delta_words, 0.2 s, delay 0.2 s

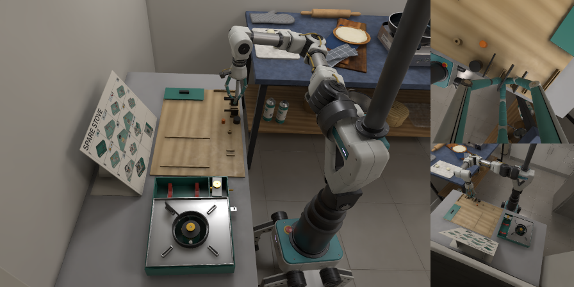R 125 895 1065, 0 100 0, 1 0 100, 0, tips 0 -8 199, 4 4 199, -4 4 199. Base. Camera 963, 3 75 66, 100 -4 0

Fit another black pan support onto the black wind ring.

R left 28 up 55 near 81 cw 15 open 9t500515495i484490493m515490492 B500500500
